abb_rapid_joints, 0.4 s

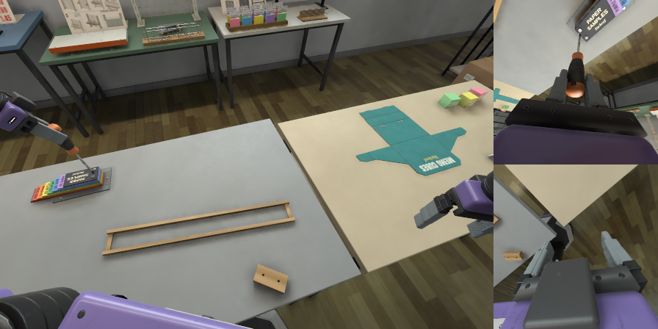R joints 149 89 44 126 -38 -125 81, 380 -360 1019, 0 0 -100, 0 -100 0, 94. L joints 107 99 90 90 66 108 111, 435 583 1051, 34 -17 -93, 45 89 0, 33. Torso joints 739. Base. Camera 124 14 1449, 61 12 -79, 19 -98 0
T_ROB_R: MoveAbsJ [149.3,89.4,43.8,126.2,-38.1,-124.7,80.9], vmax, fine, tool0;
T_ROB_R: g_MoveTo 94.0;
T_ROB_L: MoveAbsJ [107.3,99.2,89.6,90.2,65.7,107.6,111.0], vmax, fine, tool0;
T_ROB_L: g_MoveTo 33.0;
Set_torso [739.4];
Set_base [0.0,0.0,0.0];

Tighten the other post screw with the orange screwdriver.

T_ROB_L: MoveAbsJ [107.4,100.7,89.6,91.1,65.7,107.7,110.3], vmax, fine, tool0;
T_ROB_L: g_MoveTo 0.4;
